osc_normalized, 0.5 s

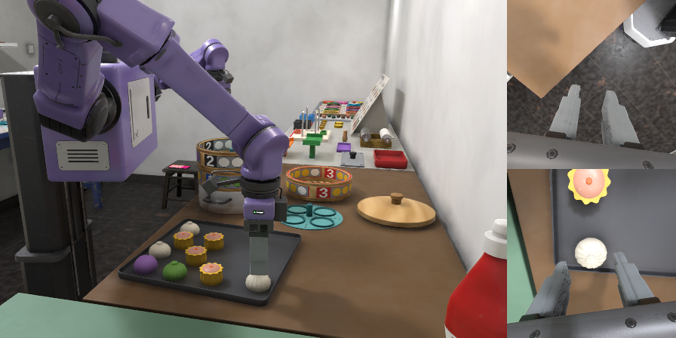R 413 -351 951, 0 0 -100, 7 100 0, 54. L 277 418 1092, 0 0 -100, -92 -40 0, 29. Base. Camera 396 -1025 1303, 1 96 -27, 100 -1 0

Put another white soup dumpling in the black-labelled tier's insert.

[-0.006, 0.000, -0.150, 0.000, 0.000, 0.000, -0.14, 0.000, 0.000, 0.000, 0.000, 0.000, 0.000, 0.39, 0.000, 0.000, 0.000]
